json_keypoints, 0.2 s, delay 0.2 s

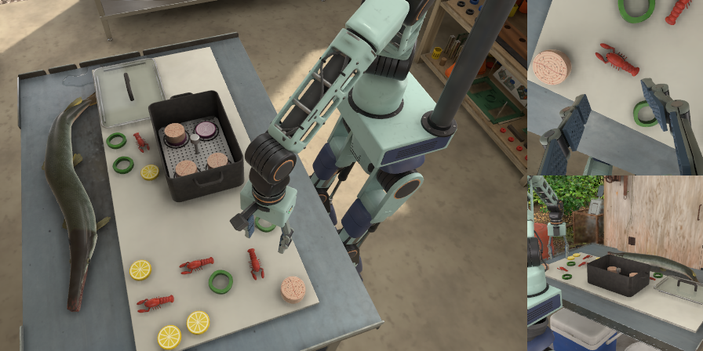R 443 278 115, 1 0 -100, 69 -73 1, 71. Base. Camera 608 697 957, -21 -56 -81, -94 33 1
{"arm": {"points": [442.3, 278.3, 235.4, 412.0, 311.1, 115.2, 474.3, 245.3, 115.7]}, "base": [0.0, 0.0, 0.000]}

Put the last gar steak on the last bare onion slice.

{"arm": {"points": [418.3, 363.4, 211.8, 387.1, 395.8, 91.6, 450.2, 330.8, 91.9]}, "base": [-0.1, -0.1, 0.000]}
